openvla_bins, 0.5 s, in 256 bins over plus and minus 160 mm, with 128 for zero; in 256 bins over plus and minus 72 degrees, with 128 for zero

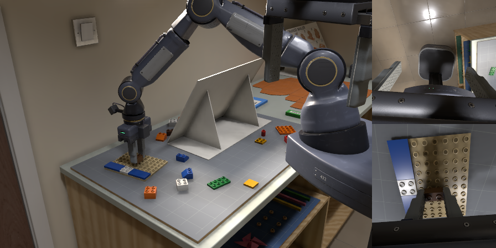R -154 103 1118, 3 92 39, 50 -36 79, 30. L 147 -49 418, 3 92 39, -56 -31 77, 110. Base. Camera 577, -3 -92 -39

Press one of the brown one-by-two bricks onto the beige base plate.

127 135 132 128 129 129 0 128 128 128 128 128 128 255 128 128 128
